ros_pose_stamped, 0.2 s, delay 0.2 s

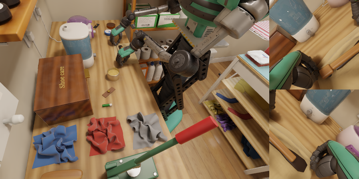R 363 -323 14, 0 0 -100, 98 19 0, 0, tips 16 45 120, 21 59 124, 4 60 124, -13 59 122, -27 61 109. L 350 -108 13, 1 0 -100, -100 8 -1, 0, tips 16 -44 120, 21 -58 124, 4 -60 124, -13 -59 122, -28 -60 109. Base. Camera 492 596 614, -21 -59 -78, -97 22 10
right_pose: {position: {x: 0.3626, y: -0.3235, z: 0.0137}, orientation: {x: 0.636, y: 0.772, z: -0.001, w: 0.001}}
right_gripper: {position: 0.0000}
right_thumb: {thumb_x: 0.0164, thumb_y: 0.0451, thumb_z: 0.1202}
right_index: {index_x: 0.0207, index_y: 0.0587, index_z: 0.1241}
right_middle: {middle_x: 0.0038, middle_y: 0.0601, middle_z: 0.1236}
right_ring: {ring_x: -0.0129, ring_y: 0.0590, ring_z: 0.1215}
right_little: {little_x: -0.0271, little_y: 0.0610, little_z: 0.1091}
left_pose: {position: {x: 0.3500, y: -0.1079, z: 0.0132}, orientation: {x: -0.676, y: 0.736, z: -0.004, w: 0.006}}
left_gripper: {position: 0.0000}
left_thumb: {thumb_x: 0.0162, thumb_y: -0.0439, thumb_z: 0.1201}
left_index: {index_x: 0.0211, index_y: -0.0576, index_z: 0.1238}
left_middle: {middle_x: 0.0043, middle_y: -0.0602, middle_z: 0.1236}
left_ring: {ring_x: -0.0128, ring_y: -0.0587, ring_z: 0.1215}
left_little: {little_x: -0.0278, little_y: -0.0603, little_z: 0.1094}
base: {forward: 0.0000, left: 0.0000, turn_left: 0.000}

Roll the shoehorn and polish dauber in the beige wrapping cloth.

right_pose: {position: {x: 0.3601, y: -0.3243, z: 0.0127}, orientation: {x: 0.636, y: 0.772, z: -0.001, w: 0.000}}
right_thumb: {thumb_x: 0.0174, thumb_y: 0.0568, thumb_z: 0.1155}
right_index: {index_x: 0.0201, index_y: 0.0478, index_z: 0.1204}
right_middle: {middle_x: 0.0038, middle_y: 0.0553, middle_z: 0.1225}
right_ring: {ring_x: -0.0129, ring_y: 0.0560, ring_z: 0.1215}
right_little: {little_x: -0.0272, little_y: 0.0585, little_z: 0.1091}
left_pose: {position: {x: 0.3468, y: -0.1079, z: 0.0113}, orientation: {x: -0.676, y: 0.736, z: -0.003, w: 0.005}}
left_gripper: {position: 0.0005}
left_thumb: {thumb_x: 0.0172, thumb_y: -0.0558, thumb_z: 0.1157}
left_index: {index_x: 0.0204, index_y: -0.0474, index_z: 0.1202}
left_middle: {middle_x: 0.0043, middle_y: -0.0551, middle_z: 0.1225}
left_ring: {ring_x: -0.0128, ring_y: -0.0559, ring_z: 0.1215}
left_little: {little_x: -0.0278, little_y: -0.0582, little_z: 0.1094}
base: {forward: 0.0000, left: 0.0001, turn_left: 0.000}
